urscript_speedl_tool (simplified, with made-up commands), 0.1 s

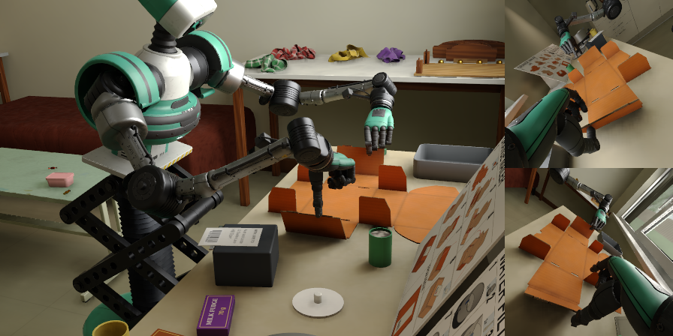R 136 474 1109, 10 98 17, 51 -20 84, 65, tips 15 -7 124, 15 101 125, 6 43 75, -10 40 66, -21 39 60. L 296 516 1473, -8 97 -21, 31 23 92, 18, tips 17 -24 106, 17 -70 107, 6 -43 73, -9 -40 65, -21 -39 59. Base. Camera 1311, -2 34 94, 100 6 0

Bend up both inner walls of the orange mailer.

right: speedl(in_tool([0.073, 0.213, -0.026, 0.30, -0.07, 0.44]), a=5)
right: rq_move(84)
right: set_thumb([0.000, 0.000, 0.000])
right: set_index([0.000, 0.000, 0.000])
right: set_middle([0.000, 0.000, 0.000])
right: set_ring([0.000, 0.000, 0.000])
right: set_little([0.000, 0.000, 0.000])
left: speedl(in_tool([0.000, 0.019, -0.090, 0.00, 0.00, 0.00]), a=5)
left: rq_move(203)
left: set_thumb([0.000, 0.000, 0.000])
left: set_index([0.000, 0.000, 0.000])
left: set_middle([0.000, 0.000, 0.000])
left: set_ring([0.000, 0.000, 0.000])
left: set_little([0.000, 0.000, 0.000])
set_base([0.000, 0.000, 0.00])
